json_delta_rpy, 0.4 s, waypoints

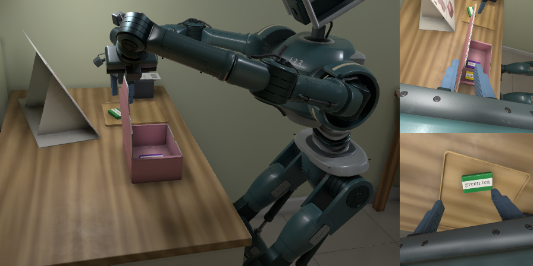R 561 -320 888, 0 1 -100, 46 -89 -1, 85. L 596 115 1108, -3 -71 -71, -100 0 4, 28. Base. Camera 728 1129 1464, -27 -86 -44, -96 27 7

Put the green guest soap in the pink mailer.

{"right": {"position": {"x": 15.9, "y": -22.2, "z": -5.4}, "rotation": {"roll": -0.3, "pitch": -0.4, "yaw": -5.0}}, "left": {"position": {"x": -0.1, "y": 0.3, "z": -0.3}}, "base": {"forward": -0.1, "left": 0.0, "turn_left": 0.0}}
